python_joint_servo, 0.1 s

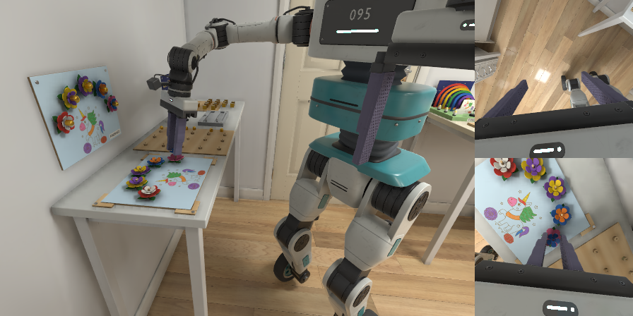R joints 85 57 -100 102 -105 72 -142, 496 -303 51, 18 -4 -98, 19 -98 7, 30. L joints -34 128 38 119 116 -73 48, 385 275 217, 0 0 -100, 0 -100 0, 128. Torso joints 371. Base. Camera 686 353 352, -49 -75 -45, -84 54 2
right.servo_j([1.477, 0.994, -1.737, 1.787, -1.840, 1.253, -2.481])
right.gripper.move(0.030)
left.servo_j([-0.600, 2.238, 0.659, 2.068, 2.030, -1.280, 0.833])
left.gripper.move(0.128)
torso.move(0.371)
base.move(0.000, 0.000, 0.000)

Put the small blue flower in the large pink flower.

right.servo_j([1.472, 0.991, -1.738, 1.786, -1.845, 1.249, -2.477])
right.gripper.move(0.028)
